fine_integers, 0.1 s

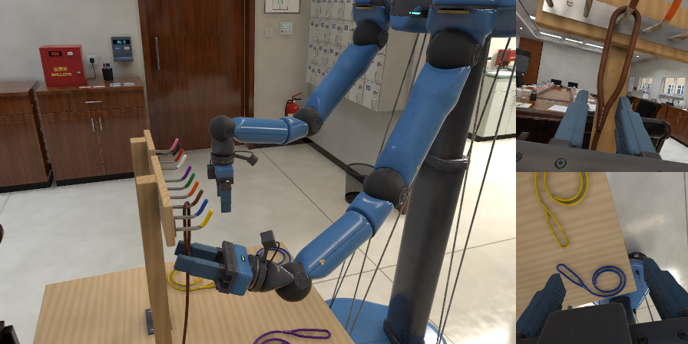R 610 18 221, 0 0 -100, 0 -100 0, 94. L 735 468 351, 93 -3 37, -4 -100 0, 33. Base. Camera 725 1068 773, -19 -90 -40, -98 20 2
60982,1833,22145,31414,-2,-6,9400,73540,46759,35143,17468,-322,25768,3319,0,0,0

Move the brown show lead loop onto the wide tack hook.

60978,1815,22143,31415,-2,-3,9400,73535,46758,35140,17466,-319,25766,4725,2,2,2
